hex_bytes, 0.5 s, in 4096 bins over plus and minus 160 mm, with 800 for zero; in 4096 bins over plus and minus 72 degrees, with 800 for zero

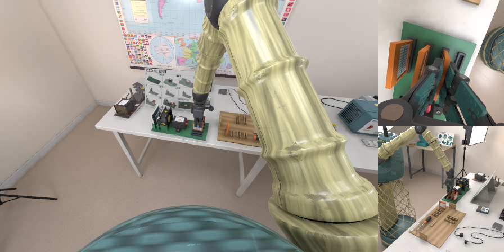R 61 646 649, 1 100 1, -23 1 -97, 7. Camera 732, 0 72 70, 100 0 0

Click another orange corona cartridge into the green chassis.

8018018007FE7FC800D88
